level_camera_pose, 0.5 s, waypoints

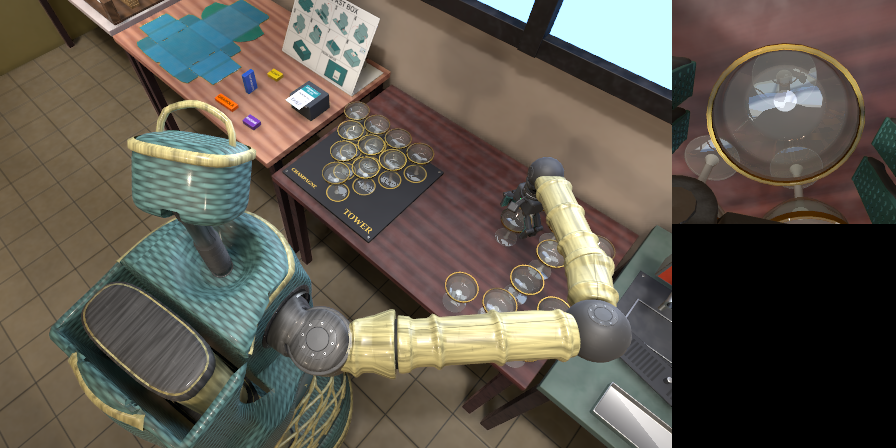R 526 1169 731, -1 100 0, -26 0 97, 112. Base. Camera 1279, -3 85 53, 100 3 0
R632792433499600500474500597112 B500500500

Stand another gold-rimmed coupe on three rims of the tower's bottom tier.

R631795433499600500473499596112
